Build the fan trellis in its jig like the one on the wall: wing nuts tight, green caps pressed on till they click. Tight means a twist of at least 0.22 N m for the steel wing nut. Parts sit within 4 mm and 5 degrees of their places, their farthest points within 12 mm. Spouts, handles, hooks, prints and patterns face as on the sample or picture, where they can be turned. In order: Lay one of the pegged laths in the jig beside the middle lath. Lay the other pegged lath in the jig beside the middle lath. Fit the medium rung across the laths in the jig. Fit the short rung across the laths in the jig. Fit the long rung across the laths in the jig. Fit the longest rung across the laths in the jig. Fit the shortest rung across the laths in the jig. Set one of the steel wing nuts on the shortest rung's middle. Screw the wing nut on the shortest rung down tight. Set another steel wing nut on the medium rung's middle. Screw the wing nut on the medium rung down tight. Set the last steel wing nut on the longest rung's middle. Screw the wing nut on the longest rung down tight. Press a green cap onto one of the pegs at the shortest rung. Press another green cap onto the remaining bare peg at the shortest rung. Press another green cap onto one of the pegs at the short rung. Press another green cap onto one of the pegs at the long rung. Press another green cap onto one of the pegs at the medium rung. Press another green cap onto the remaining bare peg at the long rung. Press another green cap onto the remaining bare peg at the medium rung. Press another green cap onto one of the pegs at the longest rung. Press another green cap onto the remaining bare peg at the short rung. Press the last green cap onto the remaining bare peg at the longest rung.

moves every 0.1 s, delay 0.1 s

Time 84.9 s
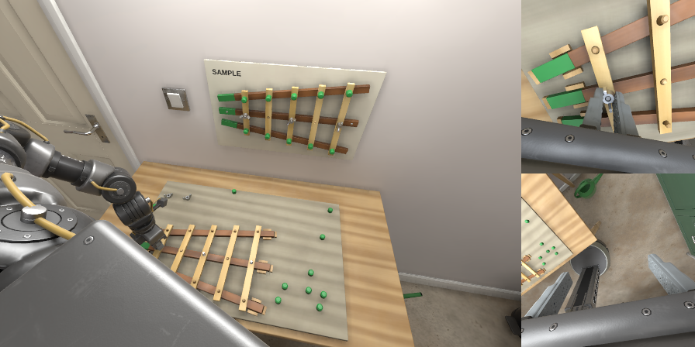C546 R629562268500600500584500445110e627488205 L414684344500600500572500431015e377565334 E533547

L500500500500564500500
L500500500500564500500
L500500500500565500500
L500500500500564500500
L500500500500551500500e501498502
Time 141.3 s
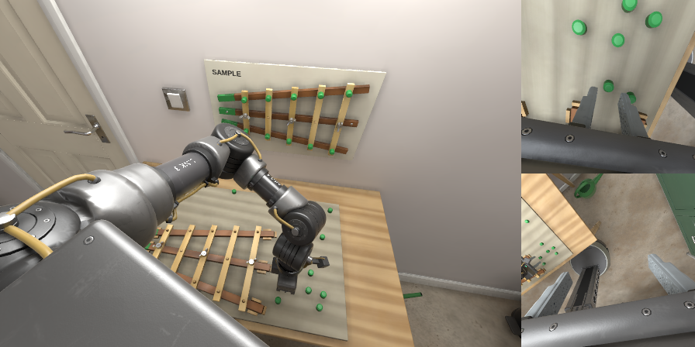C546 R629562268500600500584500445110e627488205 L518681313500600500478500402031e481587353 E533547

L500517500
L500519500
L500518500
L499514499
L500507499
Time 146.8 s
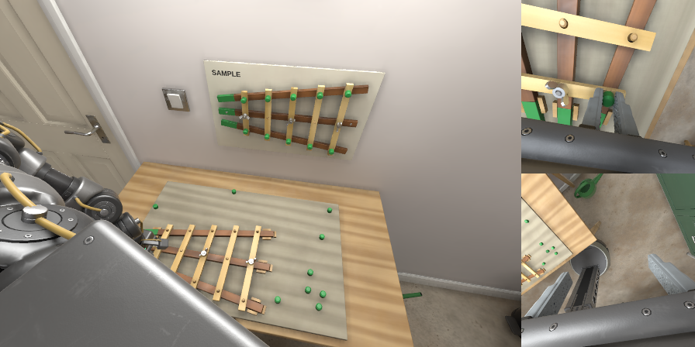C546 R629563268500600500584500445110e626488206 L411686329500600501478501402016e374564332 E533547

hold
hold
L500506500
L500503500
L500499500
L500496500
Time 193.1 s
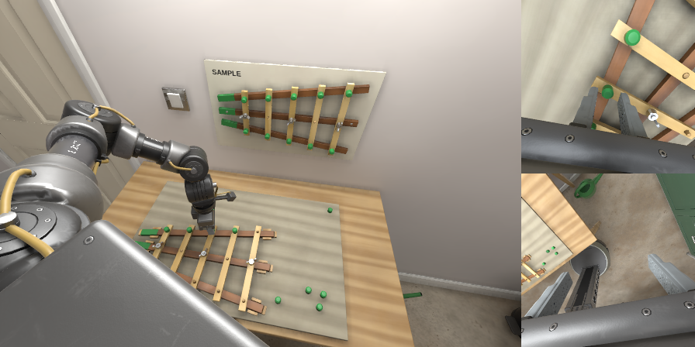C546 R629562268500600500584500445110e627488205 L457680358500600500513500401030e409573356 E533547

L500508500
L500510500
L500510500
L501507500
hold
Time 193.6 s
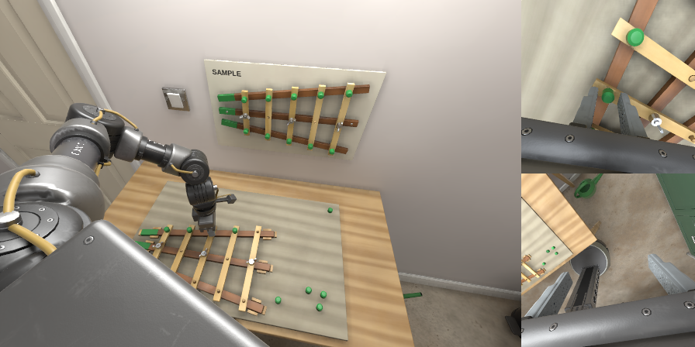C546 R629562268500600500584500445110e627488205 L457684358500600500513500401030e410575356 E533547

hold
L499499500500500500470
hold
hold
hold
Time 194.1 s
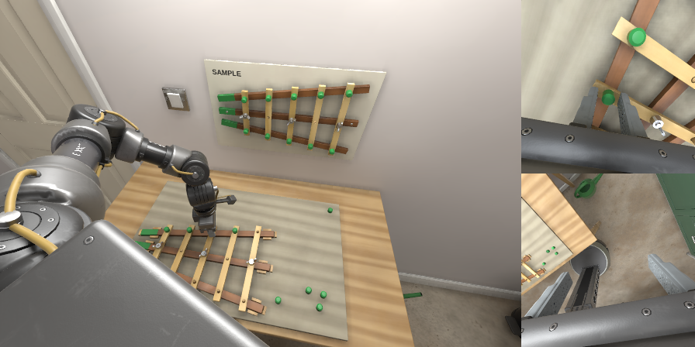C546 R629562268500600500584500445110e627488205 L457685358500600500513500401025e410576356 E533547

hold
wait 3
L500498500
L500495500
hold
hold
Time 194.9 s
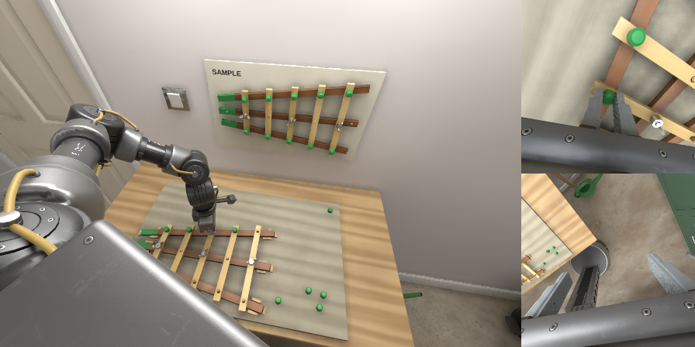C546 R629562268500600500584500445110e627488205 L457684358500600500513500401016e410575356 E533547

hold
L501501499500500500500
L501503499500500500515
L500503499
L500501500
hold
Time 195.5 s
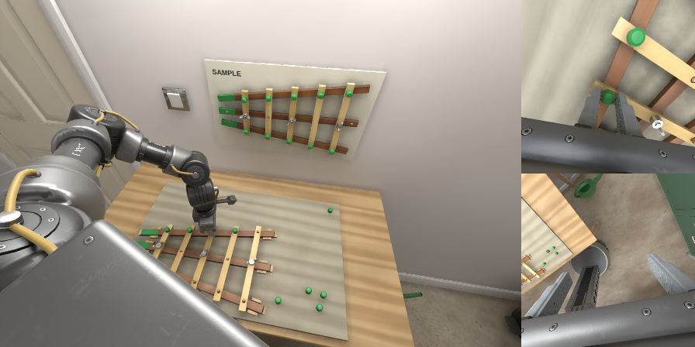C546 R629562268500600500584500445110e627488205 L457685358500600500512500401030e410576356 E533547

L500499500
L500492500
L502484499e498489502
L511477494e504488505
L524477486e514493508
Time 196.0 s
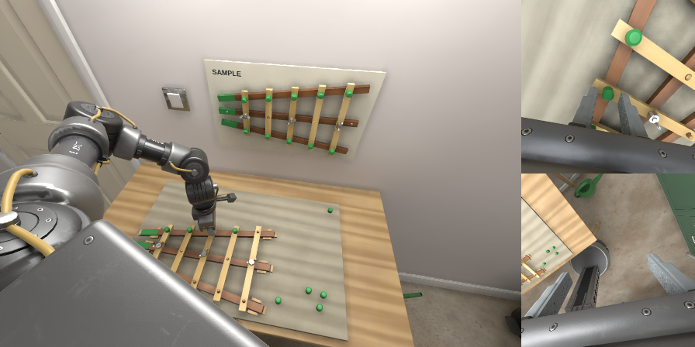C546 R629562268500600500584500445110e627488205 L458681358500600500513500401031e409574356 E533547

L541484477500499500500e533501513
L553494470500497500500
L560499466500497500500
L561500466500497500500
L560500466500496500500
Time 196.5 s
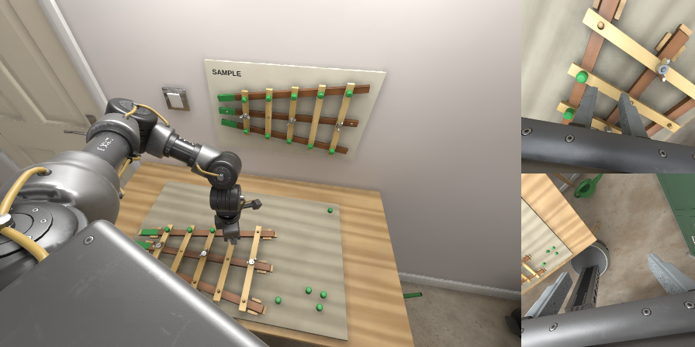C546 R629562268500600500584500445110e627488205 L481675344500600500516500401031e427575361 E533547

L559500466500496500500
L559500465500496500500
L559500466500496500500e573506491
L560500465499496500500e577497487
L560500467500496500500e573496482
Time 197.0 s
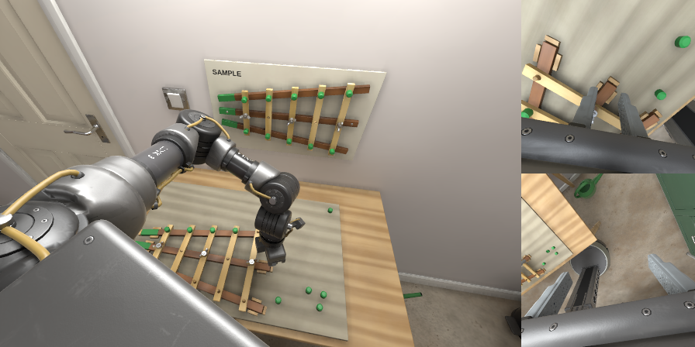C546 R629562268500600500584500445110e627488205 L511676327500600500523500403031e462582361 E533547

L561499466500496500500e568500476
L559500466500496500500e566496471
L555503468500497500500e559496469
L549507473e548501469
L534512480500499500500
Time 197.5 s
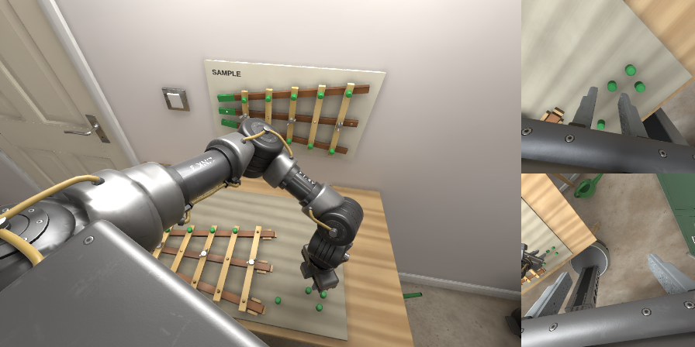C546 R629562268500600500584500445110e626488205 L537676312500600500528500404031e497580348 E533547

L519514489500499499500
L507510497500499499500
hold
hold
hold
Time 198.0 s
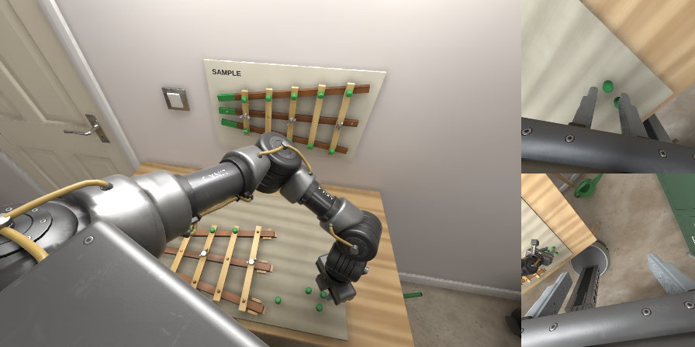C546 R629562268500600500584500445110e627488205 L547681306500600500530500405031e506584340 E533547

hold
L500505500
L500511500
L499517500
L499519500
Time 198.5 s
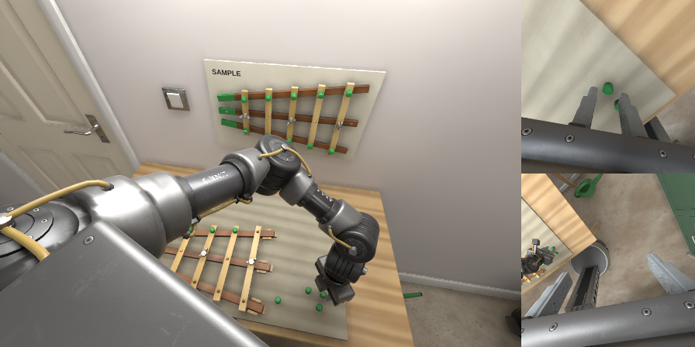C546 R629562268500600500584500445110e626488205 L547683306500600500530500405031e505585340 E533547

L499518500
L500513500
L500507499
L500503500
hold
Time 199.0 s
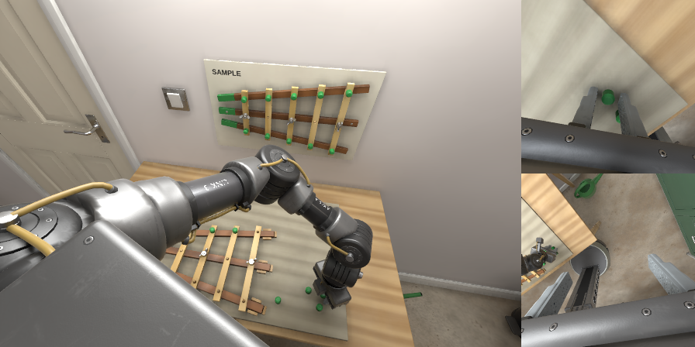C546 R629562268500600500584500445110e626488205 L547690306500600500530500405031e505590337 E533547

L500500500500500500469
hold
hold
hold
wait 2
L500492500
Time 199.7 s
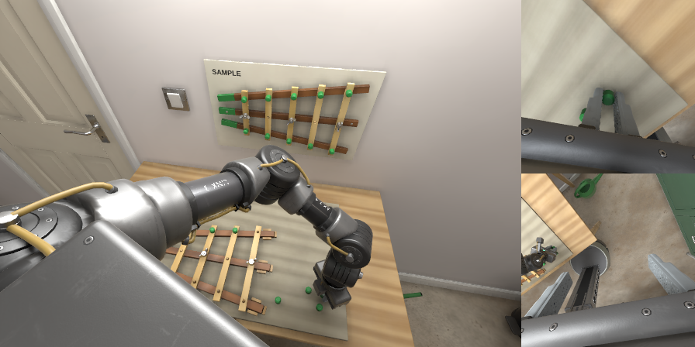C546 R629562268500600500584500445110e626488205 L547690306500600500530500405017e505590337 E533547

L499484500
L499474501
L494469500
L478471501
L460478500
